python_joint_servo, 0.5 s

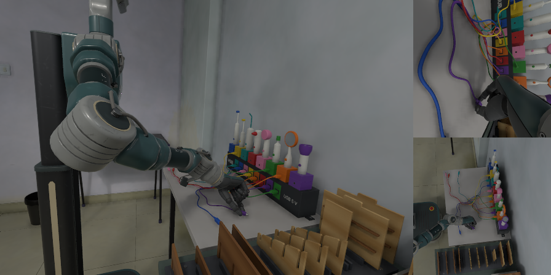R joints 7 61 -43 109 -2 -40 19, 485 -301 15, 38 -48 -79, 78 62 0, 1, tips 15 35 125, 15 59 127, 6 43 74, -10 40 66, -21 39 60. Torso joints 769. Base. Camera 153 -821 355, 35 92 -17, 94 -34 6
arm.servo_j([0.116, 1.064, -0.754, 1.900, -0.043, -0.696, 0.328])
arm.gripper.move(0.001)
arm.move_thumb(0.015, 0.035, 0.125)
arm.move_index(0.015, 0.059, 0.127)
arm.move_middle(0.006, 0.043, 0.074)
arm.move_ring(-0.010, 0.040, 0.066)
arm.move_little(-0.021, 0.039, 0.060)
torso.move(0.769)
base.move(0.000, 0.000, 0.000)

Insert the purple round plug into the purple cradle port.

arm.servo_j([0.167, 1.118, -0.774, 1.944, 0.066, -0.711, 0.270])
arm.gripper.move(0.000)
arm.move_thumb(0.016, 0.046, 0.121)
arm.move_index(0.018, 0.044, 0.121)
arm.move_middle(0.006, 0.043, 0.071)
arm.move_ring(-0.010, 0.040, 0.063)
arm.move_little(-0.021, 0.039, 0.057)
